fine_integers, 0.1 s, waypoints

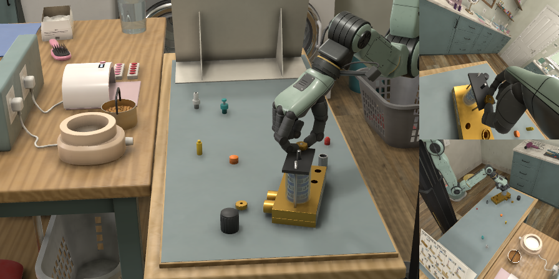R 502 257 141, 3 0 -100, 98 18 3, 9, tips 20 36 129, 26 74 131, 8 54 90, -14 50 79. Base. Camera 1059 1447 808, -26 -86 -44, -95 31 -3
50233,25750,14108,20004,23929,245,861,1967,3604,12945,2616,7370,13100,784,5379,8954,-1350,4974,7949,0,0,0

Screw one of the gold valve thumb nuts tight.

50293,25908,14105,19975,23870,98,0,2468,4138,12645,2513,6663,12797,783,5380,8876,-1347,4974,7872,84,2,5
